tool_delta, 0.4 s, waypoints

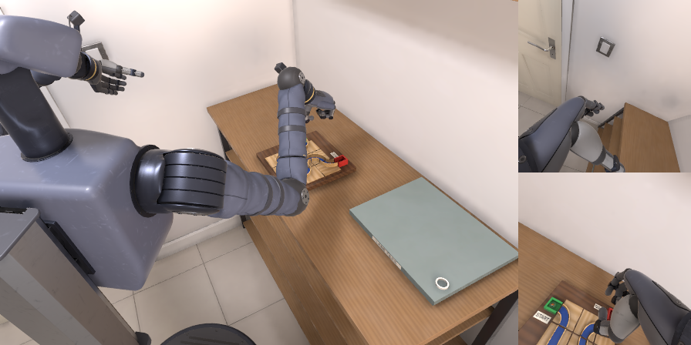R 104 628 942, -7 98 17, 91 0 40, 13, tips 17 27 106, 17 67 107, 6 43 74, -10 40 66, -21 39 59. L -414 398 908, 66 56 50, 73 -33 -59, 96, tips 15 12 123, 21 -106 124, 4 -106 125, -13 -107 122, -28 -104 102. Camera 795, -9 66 75, 99 13 0

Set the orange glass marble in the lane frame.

R498500499500500501501t500500501i500501500m500500500r500500500l501500500 L500500500
